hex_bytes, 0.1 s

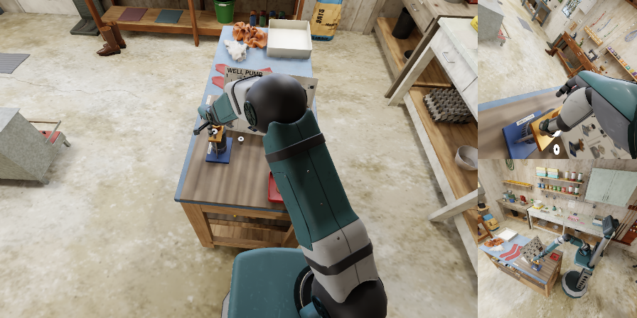R -128 704 635, -6 99 12, -43 -13 89, 43, tips 17 6 124, 15 83 126, 6 43 74. Base. Head 6 56. Camera 925, 0 83 56, 100 0 0

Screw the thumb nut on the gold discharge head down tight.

79E84A8087F47EC8309F27F88157FF800800800800800800800800800800800
